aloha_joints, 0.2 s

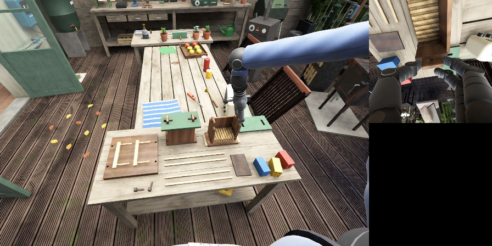R joints 103 44 -122 102 -78 -6 158, 755 -406 207, 2 -27 -96, 98 -20 8, 35, tips 0 -30 177, 15 35 179, -15 20 175. Torso joints 830. Base. Camera 137 -17 865, 67 -7 -73, -11 -99 0
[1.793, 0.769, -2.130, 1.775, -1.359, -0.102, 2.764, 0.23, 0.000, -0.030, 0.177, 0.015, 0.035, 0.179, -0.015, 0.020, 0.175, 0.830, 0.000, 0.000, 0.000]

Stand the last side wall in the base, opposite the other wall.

[1.784, 0.760, -2.137, 1.772, -1.350, -0.108, 2.775, 0.13, 0.000, -0.019, 0.174, 0.015, 0.016, 0.174, -0.015, 0.020, 0.175, 0.829, 0.000, 0.000, 0.000]
